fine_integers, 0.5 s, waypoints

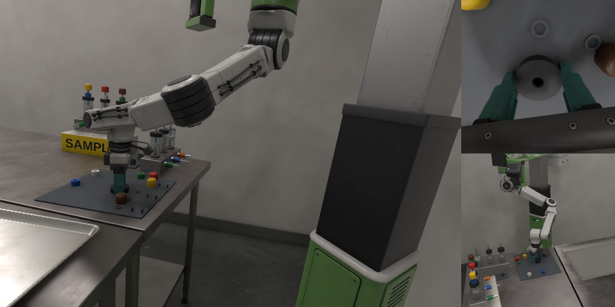R 514 388 20, 0 0 -100, -96 27 0, 56. Base. Camera -314 545 373, 79 -56 -24, -55 -83 12
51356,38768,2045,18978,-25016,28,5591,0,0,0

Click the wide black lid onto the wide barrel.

53135,37939,5761,18983,-25015,25,4295,-10,-4,-1
